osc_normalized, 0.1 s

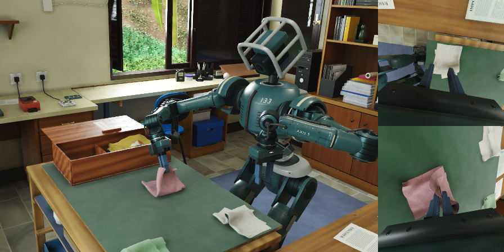R 486 -113 90, 1 50 -87, -1 87 50, 8. L 352 298 193, -1 0 -100, 100 -8 -1, 34. Base. Camera 1230 1089 764, -55 -77 -32, -82 57 3

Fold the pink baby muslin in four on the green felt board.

[0.001, -0.031, -0.022, 0.022, -0.003, 0.000, 0.88, 0.000, 0.000, 0.000, 0.000, 0.000, 0.000, 0.39, 0.000, 0.000, 0.000]
